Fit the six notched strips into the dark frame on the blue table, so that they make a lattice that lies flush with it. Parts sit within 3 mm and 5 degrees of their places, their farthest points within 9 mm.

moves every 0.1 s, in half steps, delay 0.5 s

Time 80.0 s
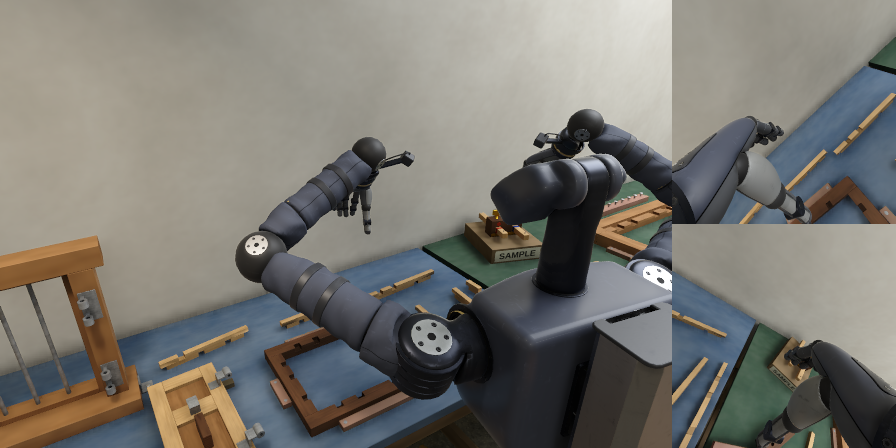C524 R625605524500600500467500594096t515488623i521606624m504606625r487607622l472604602e698600477 L510611502500600500533500406096t515512623i521394624m504394625r487393622l472396602e463595428

hold
R500498500 L500498500
R500490500e500490500 L500490500e500490500
R500480500e500480500 L500480500e500480500
R499472497e500472500 L500472500e500472500
R499466497e500466500 L501466498e500466500
R500456500e500460500 L501458498e500460500
R500450500e497456501 L500450500e502456501
R500454500e497458501 L498454499e502458501
R500462500e500462500 L498460499e500462500
R500464500e500464500 L500462500e500462500
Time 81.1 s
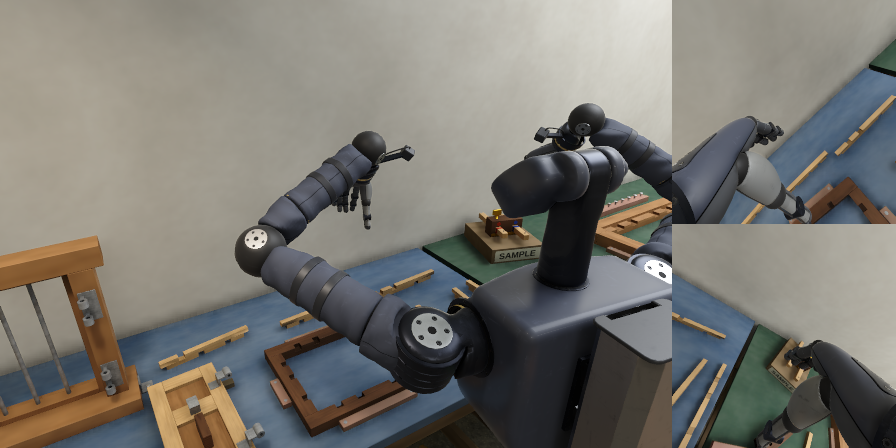C524 R625600524500600500467500594096t515488623i521606624m504606625r487607622l472604602e698594478 L510606502500600500533500406096t515512623i521394624m504394625r487393622l472396602e463589428

R500464500e500464500 L500464500e500464500
R500462500e500464500 L501464498e500464500
R500462500e500464500 L501462498e500464500
R501466498e502466501 L500466500e500464500
R501464498e502462501 L500464500e500462500
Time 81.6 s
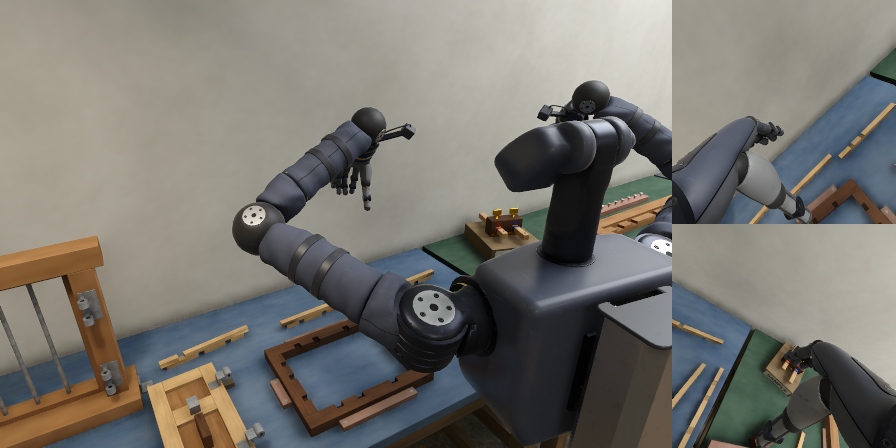C524 R625588524500600500467500594096t515488623i521606624m504606625r487607622l472604602e697583478 L510594502500600500533500406096t515512623i521394624m504394625r487393622l472396602e464578429

R500458500e500458500 L500458500e500458500
R500458500e500458500 L500458500e500460500
R500458500e500458500 L500460500e500460500
R500460500e501460498 L500462500e500460500
R500462500e500462500 L500462500e500462500
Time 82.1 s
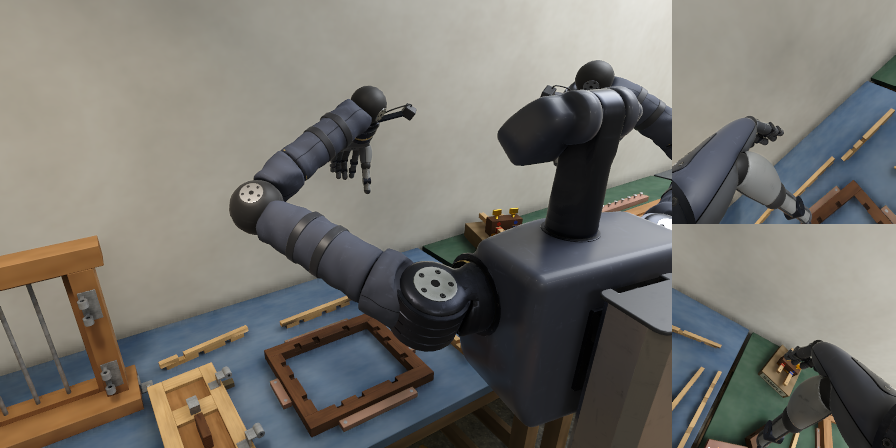C524 R625578524500600500467500594096t515488623i521606624m504606625r487607622l472604602e697573478 L510584502500600500533500406096t515512623i521394624m504394625r487393622l472396602e463567429

R500462500e500462500 L500460500e500462500
R500462500e500462500 L500460500e500462500
R500464500e500464500 L501464498e498464499
R501464498e500462500 L501464498e498462499
R501458498e500458500 L498460499e498458499
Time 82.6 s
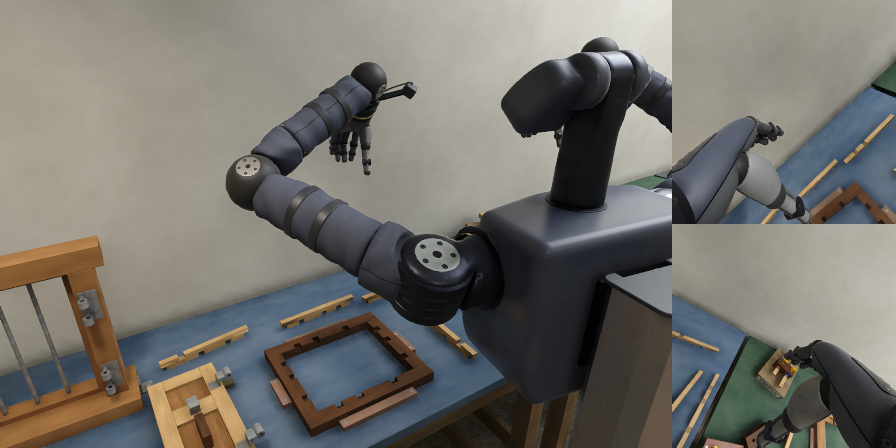C524 R625567524500600500467500594096t515488623i521606624m504606625r487607622l472604602e697561478 L510572502500600500533500406096t515512623i521394624m504394625r487393622l472396602e464556429

R500454500e500456500 L498456499e500456500
R500456500e500456500 L500454500e500456500
R500456500e500456500 L500456500e500456500
R500458500e500456500 L500458500e500456500
R500462500e503458499 L500462500e498460499
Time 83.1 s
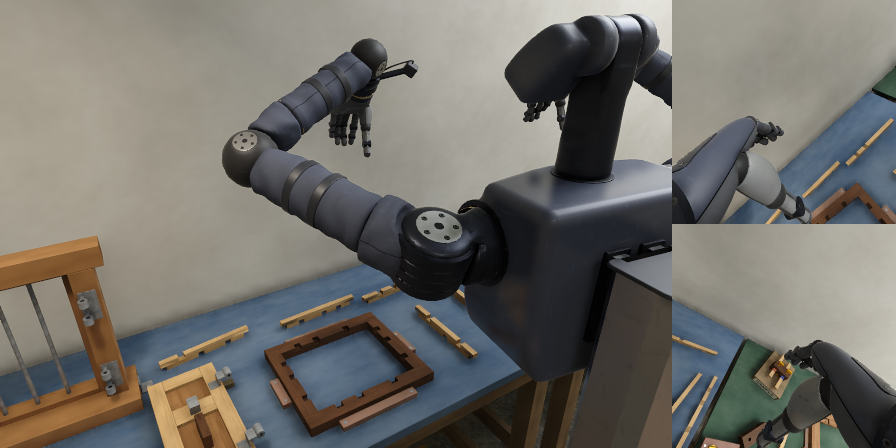C524 R626556524500600500467500594096t515488623i521606624m504606625r487607622l472604602e697550478 L510562502500600500533500406096t515512623i521394624m504394625r487393622l472396602e463545429

R500470500e503464497 L500470500e496464498
R500480500e503474497 L500480500e499474497
R499490497 L500488500
hold
R500496500 L500498500
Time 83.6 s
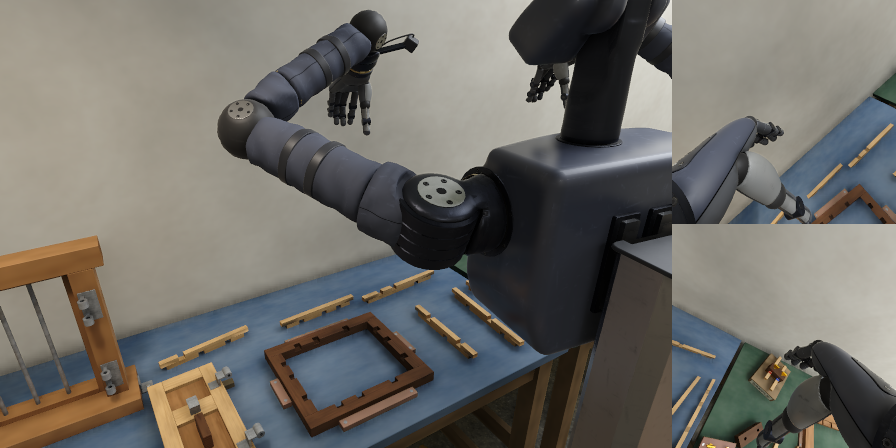C524 R625544524500600500467500594096t515488623i521606624m504606625r487607622l472604602e697538478 L510550502500600500533500406096t515512623i521394624m504394625r487393622l472396602e463533429

hold
hold
hold
B498500496
B491500483
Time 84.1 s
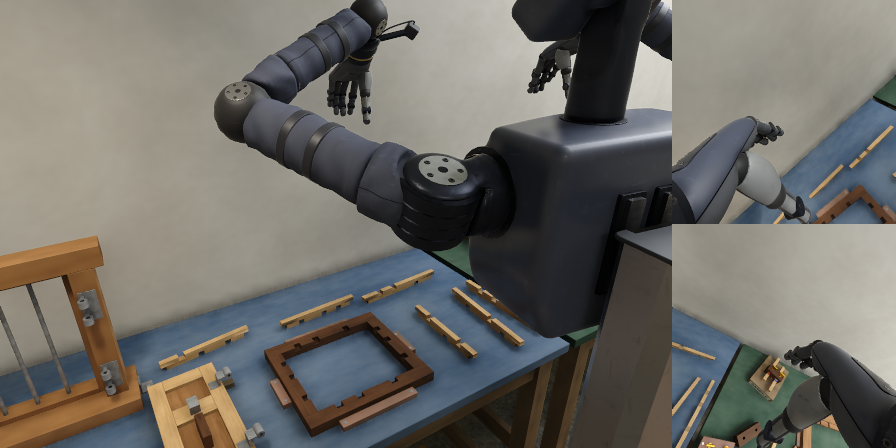C524 R625540524500600500467500594096t515488623i521606624m504606625r487607622l472604602e698535477 L510546502500600500533500406096t515512623i521394624m504394625r487393622l472396602e463530428

B481501465
L509496495 B474501450
R514496486 L515492489 B472501446
B475501452
B481501465
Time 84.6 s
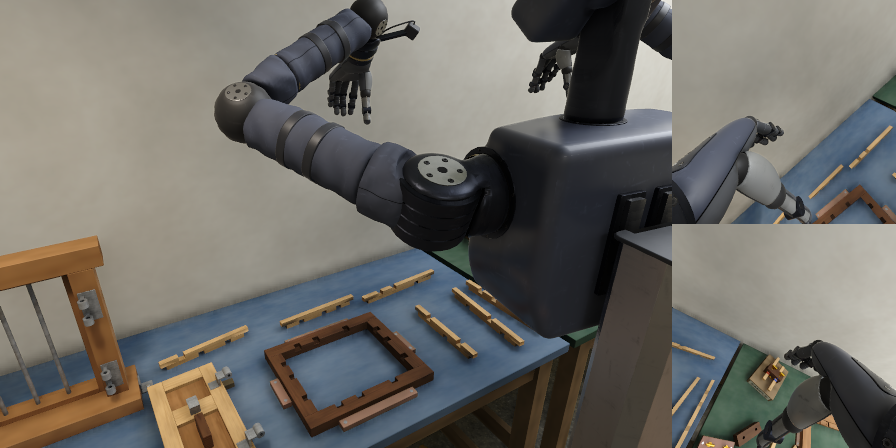C524 R628540522500600500469500595096t515488623i521606624m504606625r487607622l472604602e700535474 L512546503500600500531500405096t515512623i521394624m504394625r487393622l472396602e464530429

L488504508 B491500484
R481502516 L481508514
hold
hold
hold
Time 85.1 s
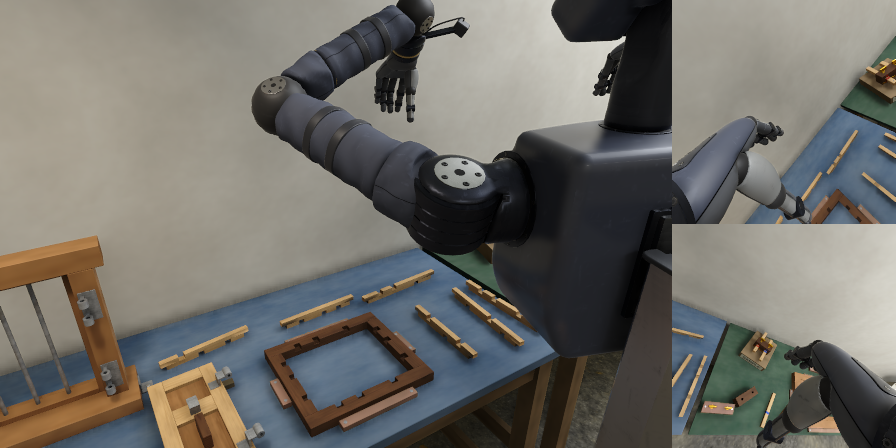C524 R657540498499600501486499599096t515488623i521606624m504606625r487607622l472604602e717535440 L539545500499600501514501401096t515512623i521394624m504394625r487393622l472396602e477530438

hold
L506494490
hold
hold
hold
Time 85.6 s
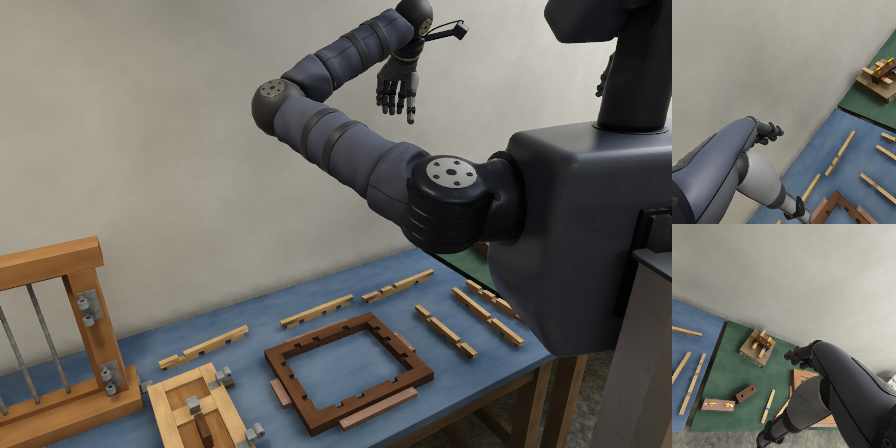C524 R654541501500600500486500599096t515488623i521606624m504606625r487607622l472604602e716535440 L536547502500600500514500401096t515512623i521394624m504394625r487393622l472396602e477530438

hold
Lr500501500
Li501500500m501500500r500518501l500505503
Li502500500r500547490l503533506
Li502500500m502500500r502563461l507560489
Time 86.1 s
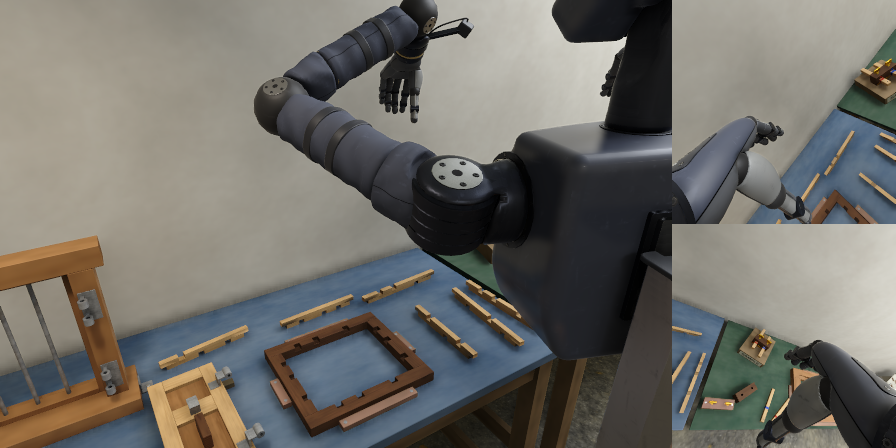C524 R654540500500600500486500599096t515488623i521606624m504606625r487607622l472604602e717535440 L537546501500600500514500401096t515512623i521394624m504394625r487393622l472396602e477530438

Lr503545449l507558460
Lr502519460l502531455
Ll501506469
Ll500498490
L503500499t500497501i501506501m500503500r500500495l501499495
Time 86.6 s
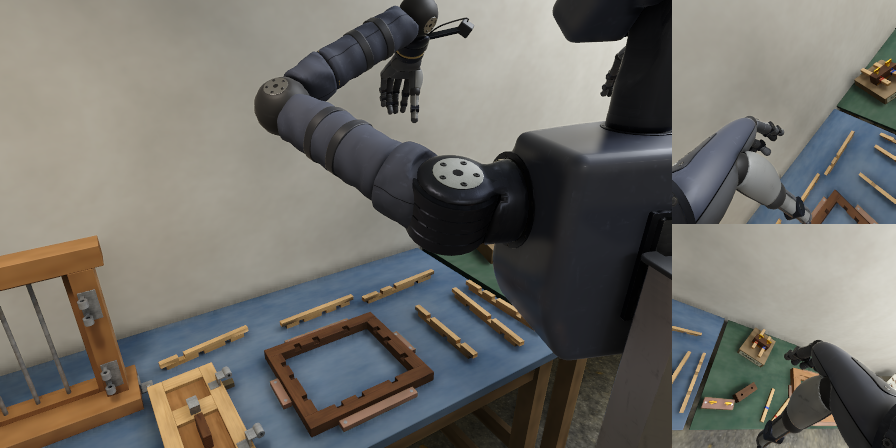C524 R655540499500600500487500599096t515488623i521606624m504606625r487607622l472604602e717535440 L538546501500600500514500401096t515512623i523395624m505394625r488441610l476430608e477530438

L508512501500504500500t500489501i501515501m500512500
L516530504500508500500t500489501i500514501m500512500
L529552508500514500500t500488500i500511500m500512500
L544572509500520500500t500489500i500511500m500512500
L552584510500524500500t500487500i500511500m500512500
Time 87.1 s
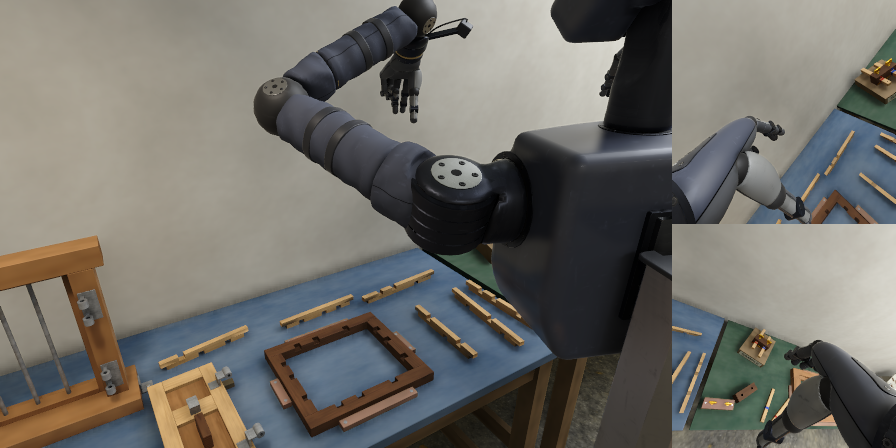C524 R655540499500600500487500599096t515488623i521606624m504606625r487607622l472604602e717535440 L537546501500600500514500401096t515512623i523396625m506394625r490460569l478461561e477530438

L554588511500524500500t500486500i500511500m500512500
L554590511500524500500t500488500i500512500m500512500e509538519
L554592511501526498500t500490500i500507500m500512500
L555590509501526498500t500491500i500506500m500505500
L555590509500524500500t500498500i500503500m500505500
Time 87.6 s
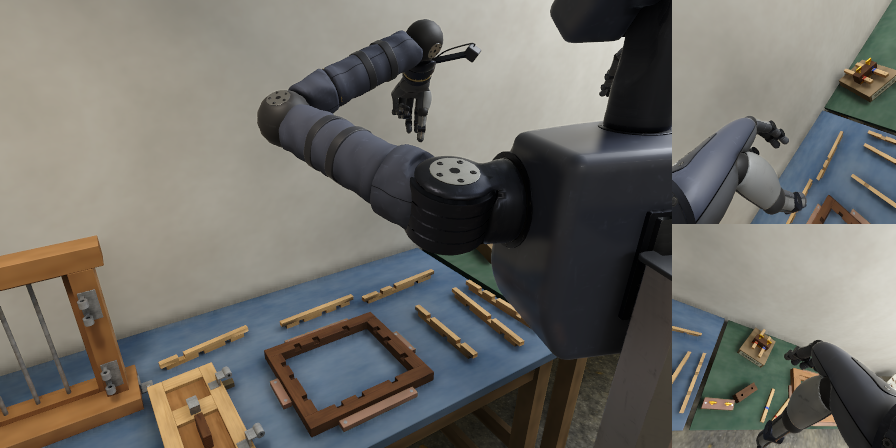C524 R655540499500600500486500599096t515488623i521606624m504606625r487607622l472604602e717535440 L547562503499600500499500400062t515493624i524417626m506414625r490460566l479461559e478538442

L554590511500524500500t500497500
L555592514501526498500i500503499
L555590514501526498500t501490498i499506499m500505499r500499498l500500499e527544520
L554590511500524500500t500499500i500499500m501500500r500500499l500500501
L552590510500524500500i500498500m500499500l500500501
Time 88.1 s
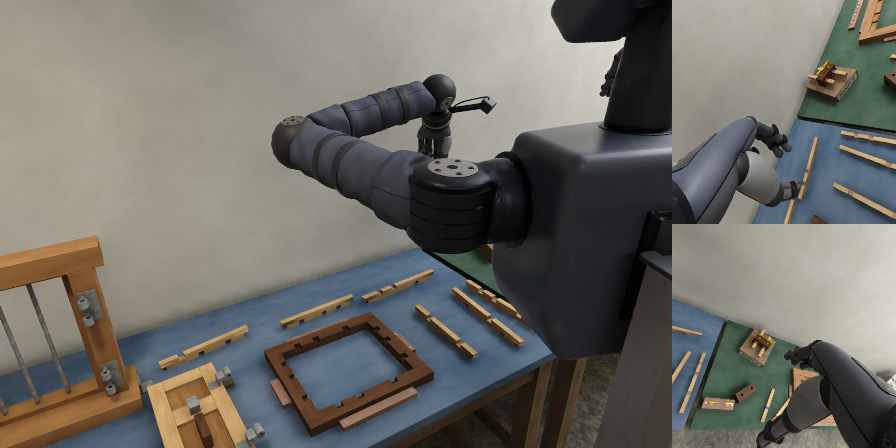C524 R655540499500600500487500599096t515488623i521606624m504606625r487607622l472604602e716535440 L562587506499600500475500403035t515478624i524429626m506428625r490460566l479461559e483550448

L554590511501524498500r500500501
L554590511503524499500i500499500
L554590511503526499500e543542516
L554590511501526498500
L554590511500524500500
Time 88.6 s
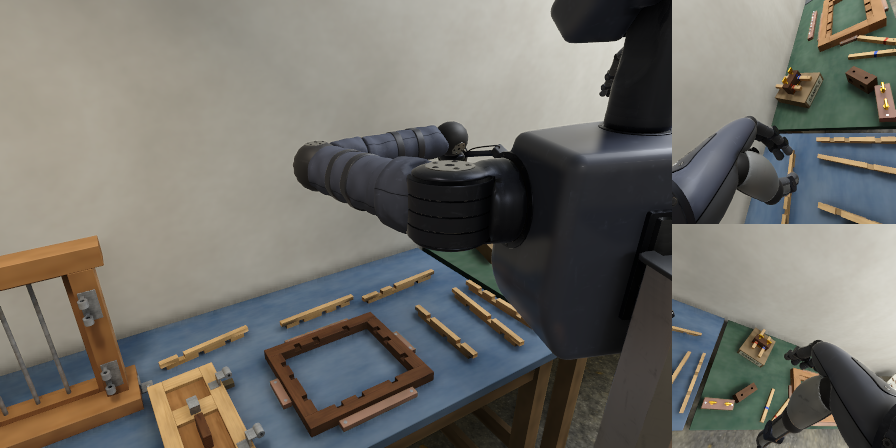C524 R655540499500600500487500599096t515488623i521606624m504606625r487607622l472604602e716535440 L577612509499600499452499412029t515475624i524431625m506431625r490460565l479461560e492563454

L554592511500524500500
L554590511501524498500
L553590513501524498500
L553590513501524498500e576538505
L550586510502524501500
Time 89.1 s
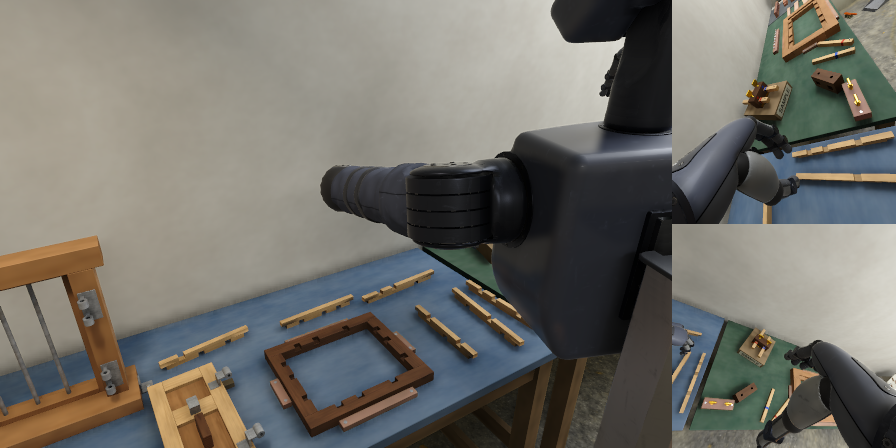C524 R655540499500600500487500599096t515488623i521606624m504606625r487607622l472604602e716535440 L592637512499600500432499426031t515476624i524430625m506430625r490460566l479461560e505576458

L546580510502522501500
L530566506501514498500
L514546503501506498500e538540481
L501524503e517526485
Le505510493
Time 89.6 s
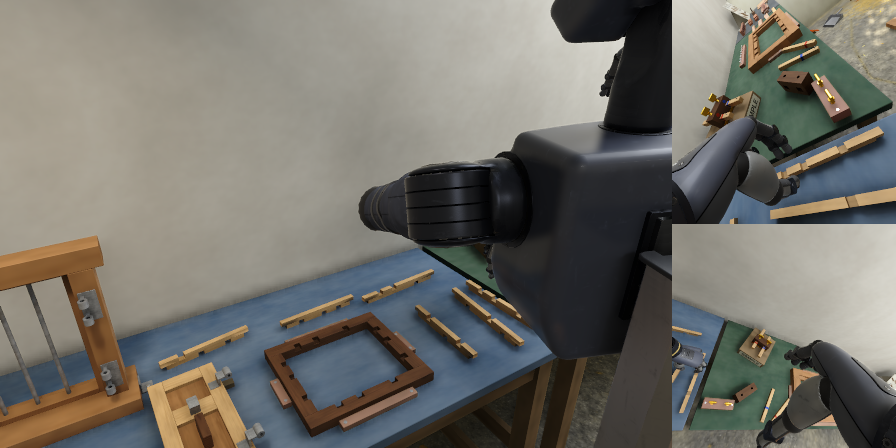C524 R655540499500600500487500599096t515488623i521606624m504606625r487607622l472604602e716535440 L607662515500600500417499444031t515476624i524430625m506430625r490460566l479461560e525588459

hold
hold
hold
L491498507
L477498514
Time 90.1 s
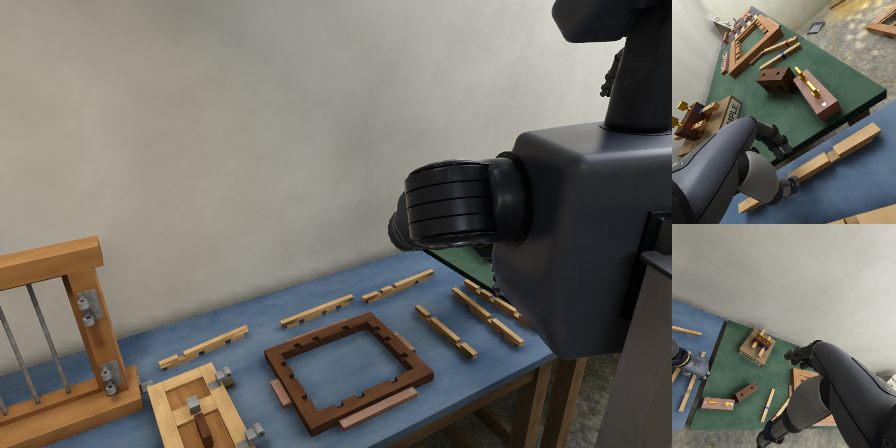C524 R655540499500600500486500599096t515488623i521606624m504606625r487607622l472604602e717535440 L611673516500600500413500450031t515476624i524430625m506430625r490460566l479461560e535596455

L461498521500502500500
L453498526
L458500524500502500500
L473500517
L486500507
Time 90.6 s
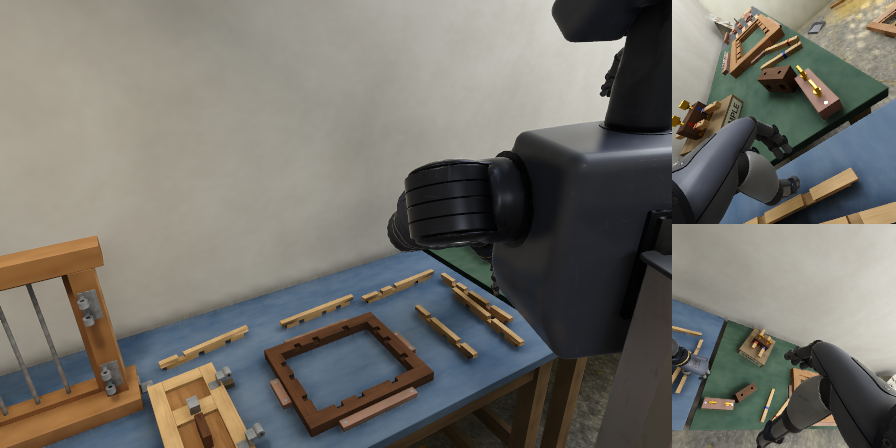C524 R655540499500600500486500599096t515488623i521606624m504606625r487607622l472604602e717535440 L609673517500600500413500450031t515476624i524430625m506430625r490460566l479461560e534596455

hold
L500500500
hold
hold
L488500508
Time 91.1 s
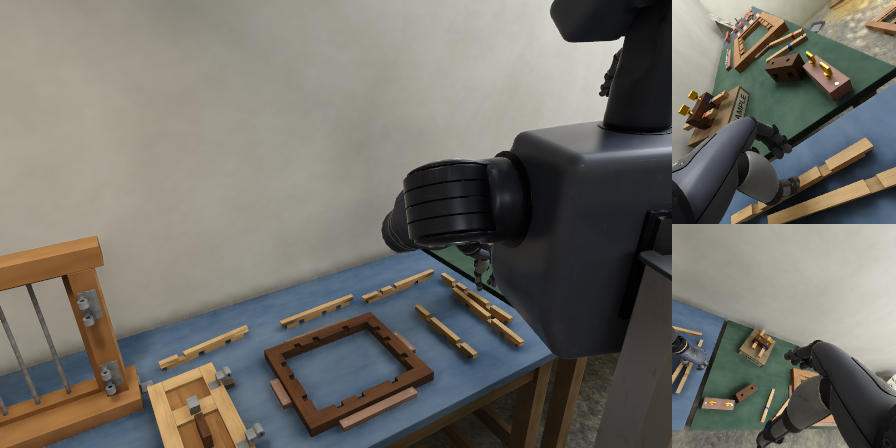C524 R655540499500600500487500599096t515488623i521606624m504606625r487607622l472604602e717535440 L600673522500600500413500451031t515476624i524430625m506430625r490460566l479461560e532596455

L477500514
L471500518
L472500516500502500500
L483500510
hold
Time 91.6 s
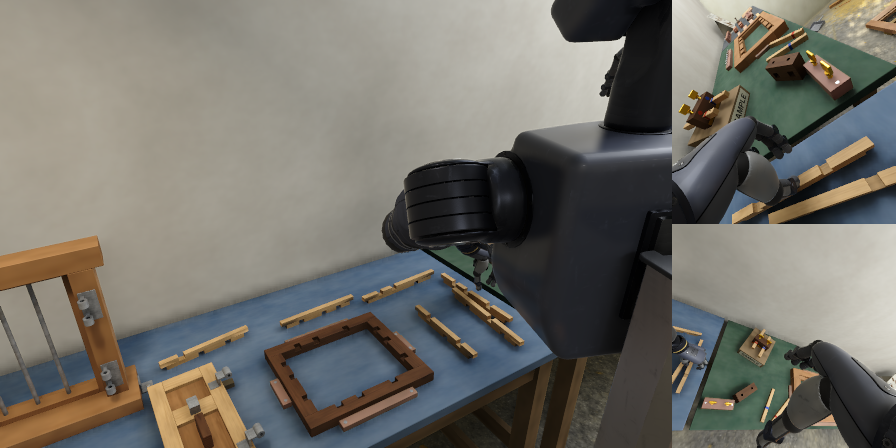C524 R655540499500600500487500599096t515488623i521606624m504606625r487607622l472604602e717535440 L599673523500600500413500451031t515476624i524430625m506430625r490460566l479461560e532596455

hold
hold
hold
L500510500
L500524500
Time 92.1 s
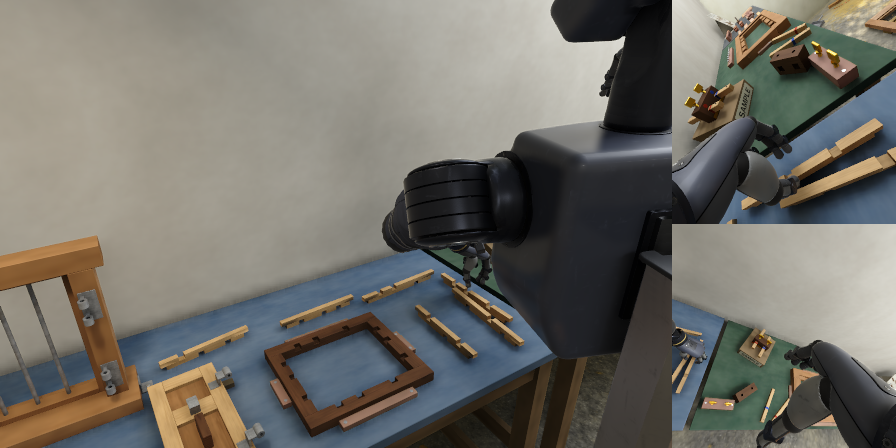C524 R655540499500600500486500599096t515488623i521606624m504606625r487607622l472604602e717535440 L594673527500600499412500452031t515476624i524430625m506430625r490460566l479461560e532596455

L500538500
L500544500
L500538500
L501530498
L501516498
hold
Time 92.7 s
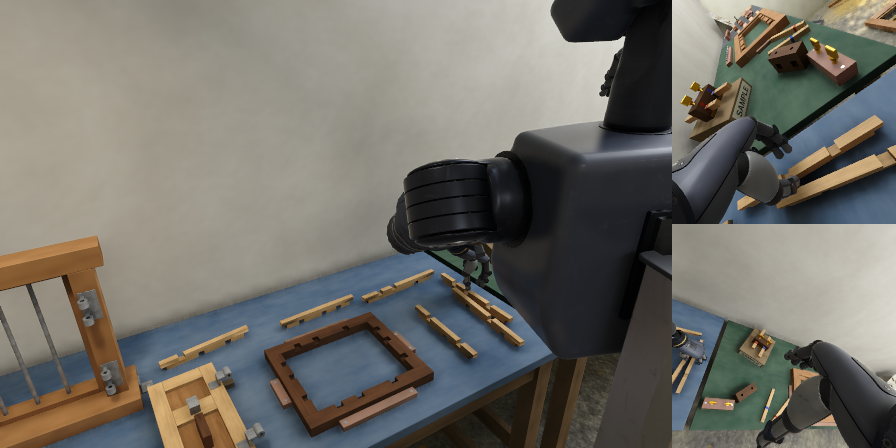C524 R655540499500600500487500599096t515488623i521606624m504606625r487607622l472604602e717535440 L594678527500600499412500452031t515476624i524430625m506430625r490460566l479461560e537598454

hold
Lt500495500i500503500m500504500
Li500504500m500505500
Lt500495500i500504500m500505500
Lt500495500i500504500m500505500
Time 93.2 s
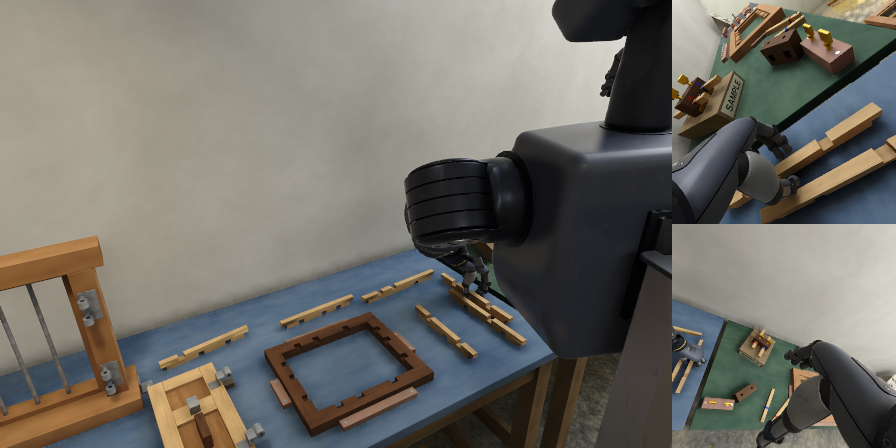C524 R655540499500600500486500599096t515488623i521606624m504606625r487607622l472604602e717535440 L594684526500600499412500452031t515476624i524430625m506430625r490460566l479461560e547598453

Lt500496500i500504500m500505500
Lt500496500i500504500m500505500
Lt500496500i500504500m500505500
Lt500495500i500504500m500505500
Lt499500500i500505500m500500499
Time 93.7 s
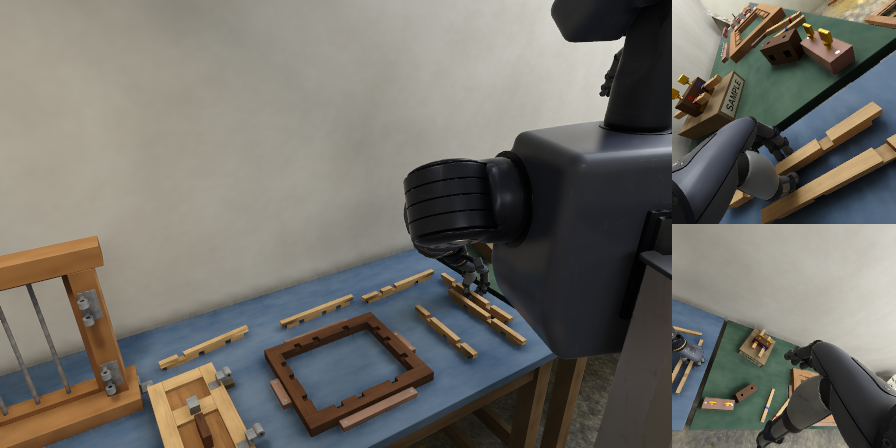C524 R655540499500600500486500599096t515488623i521606624m504606625r487607622l472604602e717535440 L594684526500600500412500452020t515471624i524435625m506436625r490460566l479461560e547598453

Li500505500m500500499
Lt500495499i500501500m500503499l500500499
Lt501491498m500504499r500500498l500500498
Lr500500497
Lt500493498i499501499l501500497
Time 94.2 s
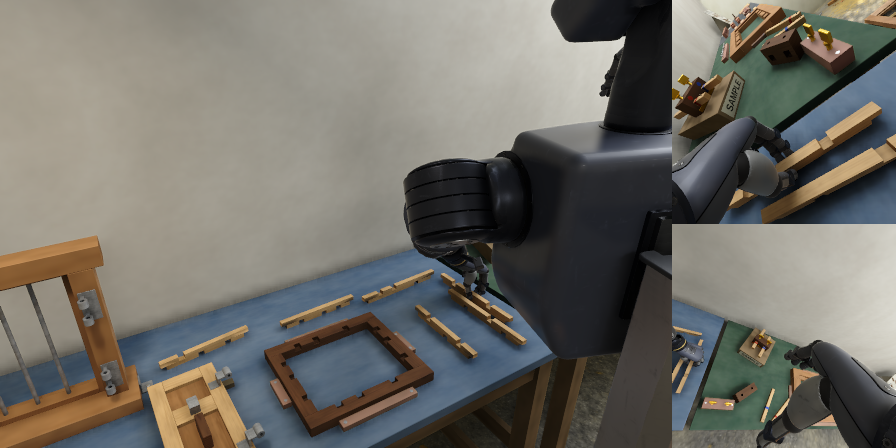C524 R655540499500600500487500599096t515488623i521606624m504606625r487607622l472604602e717535440 L594684527500600500412500452012t515467625i524440626m506441626r490460566l479461560e547598453

Li499502499m500504499r500500497
Ll500500498
hold
L500498500
L500486500r500499499l501499499
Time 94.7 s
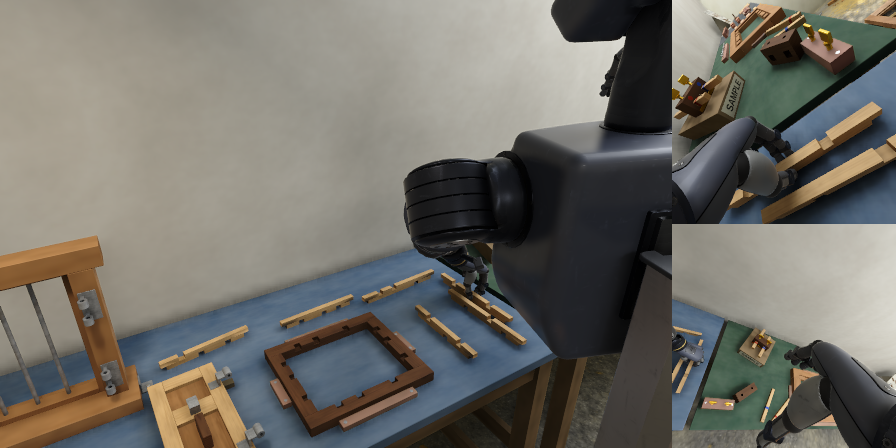C524 R655540499500600500487500599096t515488623i521606624m504606625r487607622l472604602e717535440 L594684527500600500412500452011t515466625i524440626m506441626r490460564l478461558e547598453

L497472501
L497454501
L498444499e435478512
L499450497
L501464498
L503482499
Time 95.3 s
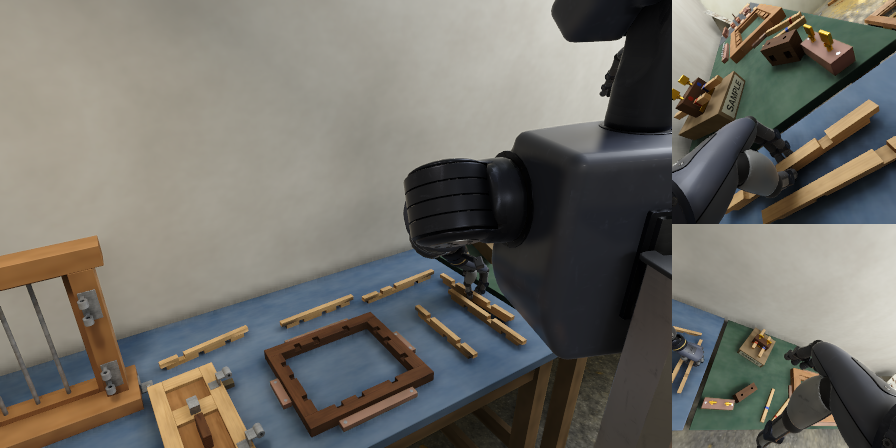C524 R655540499500600500486500599096t515488623i521606624m504606625r487607622l472604602e717535440 L594682527500600500412500452011t515467625i523440625m506441626r490459561l479460555e541599453

L500494500
hold
hold
L489500491500494500500
L473500480502488501500
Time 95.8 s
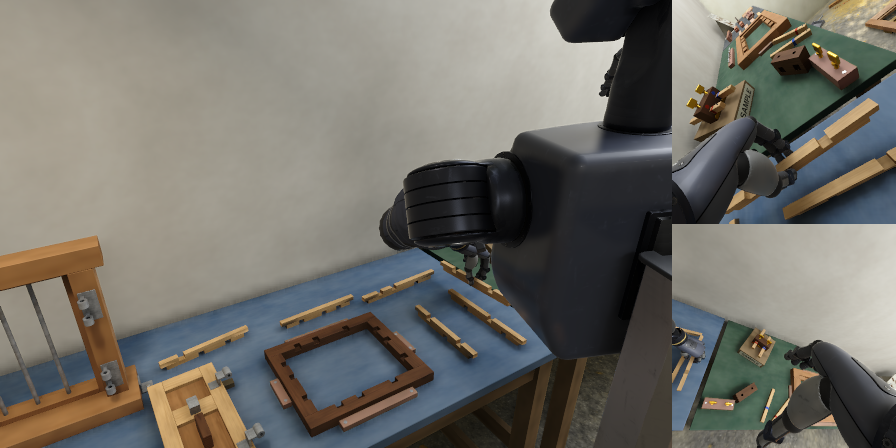C524 R655540499500600500486500599096t515488623i521606624m504606625r487607622l472604602e717535440 L594670527500600500412500452011t515467625i523440625m506441626r490459561l479459555e530595456

L450500469502478501500
L436498456500472500500
L426498448500468500500
L425498446500464500500
L423500445498462499500
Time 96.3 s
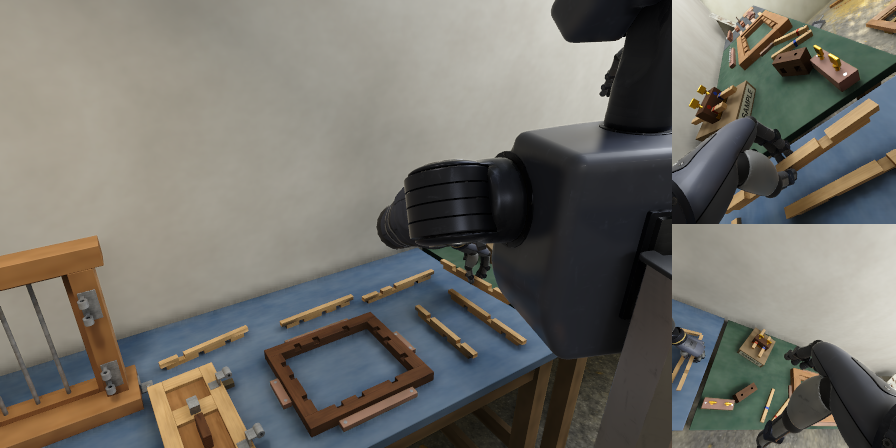C524 R655540500500600500486500599096t515488623i521606624m504606625r487607622l472604602e717535440 L592670525500600500414500449011t515467625i523440625m506441626r490459561l479459555e524595455

L424498447500464500500
L422500447499464502500
L422500447499464502500
L422500447500464500500
L422500447502464501500
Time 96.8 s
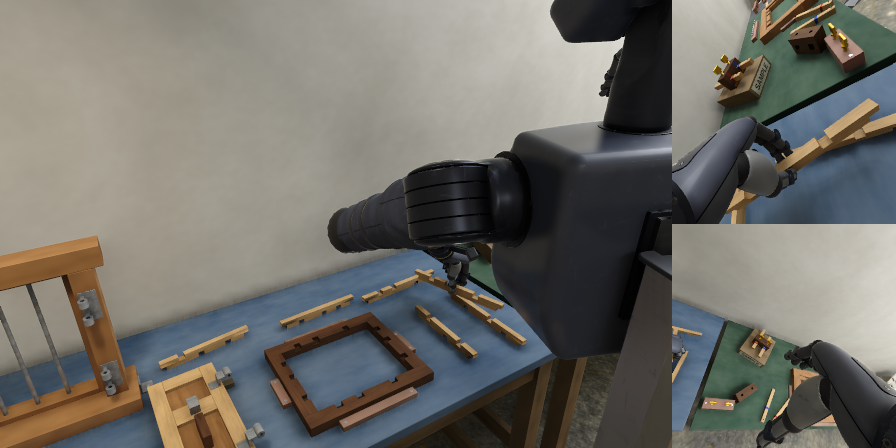C524 R655540499500600500486500599096t515488623i521606624m504606625r487607622l472604602e717535440 L574670513499600501432500427011t515467625i523440625m506441626r490459561l479459555e497594446

L422500447501464503500e451500435
L423500445499464502500e455494436
L422500447500464500500e459492436
L422500447500464500500
L422500447502464501500
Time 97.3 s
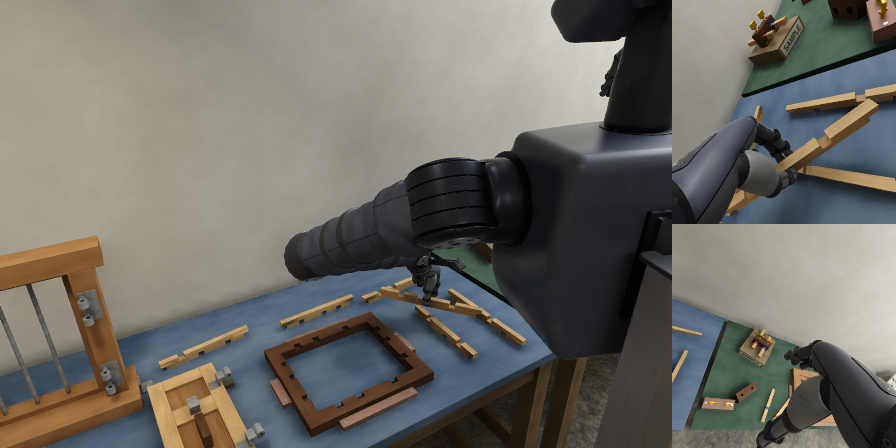C524 R655540499500600500486500599096t515488623i521606624m504606625r487607622l472604602e717535440 L552670499499600501461500408011t515467625i523440625m506441626r490459561l479459555e480599426

L422500447501464503500
L422500447499466502500
L424500447500466500500
L425500446502464501500e475468451
L424502447502464501500e477466456
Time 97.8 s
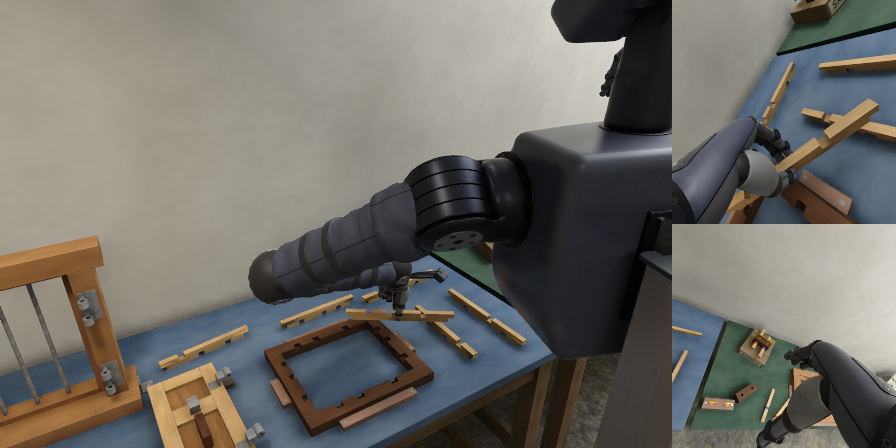C524 R655540499500600500486500599096t515488623i521606624m504606625r487607622l472604602e717535440 L530670484498600501494501400011t515467625i523440625m506441626r490459561l479459555e468596409

L427508451502466501500e482470460
L438516457500472500500
L461526473500482500500
L485532489
L497522497499498502500
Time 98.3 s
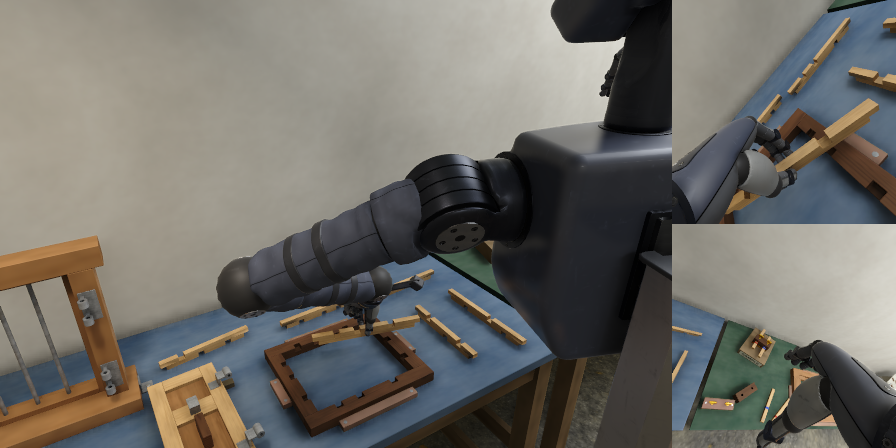C524 R655540499500600500486500599096t515488623i521606624m504606625r487607622l472604602e717535440 L508670470497600502528503404011t515467625i523440625m506441626r490459561l479459555e461588394

hold
hold
hold
L501502498502500501500
L502506496
